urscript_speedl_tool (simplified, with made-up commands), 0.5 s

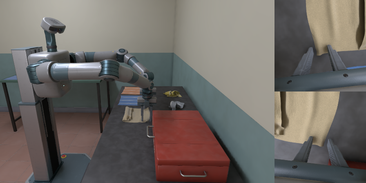R 60 608 1205, -2 100 3, 100 2 -4, 46. L 78 609 1416, -2 100 -4, -100 -2 4, 44. Base. Camera 625, 0 31 95, 100 1 0

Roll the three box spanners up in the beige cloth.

right: speedl(in_tool([-0.002, -0.004, 0.009, 0.00, 0.00, 0.00]), a=5)
right: rq_move(178)
left: speedl(in_tool([0.000, 0.004, 0.008, 0.00, 0.00, 0.00]), a=5)
left: rq_move(175)
set_base([0.000, 0.000, 0.000])
